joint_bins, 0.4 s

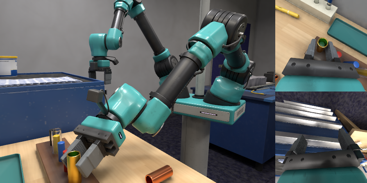R joints -1 21 125 -33 39 24, 500 -307 149, 0 0 -100, -8 100 0, 94. L joints -1 67 75 -146 32 -44, 921 133 56, 87 13 -47, 14 -99 -1, 32. Camera 1110 440 257, -76 -63 -17, -64 77 1

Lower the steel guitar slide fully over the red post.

128 128 128 128 128 128 255 127 121 140 127 132 133 88
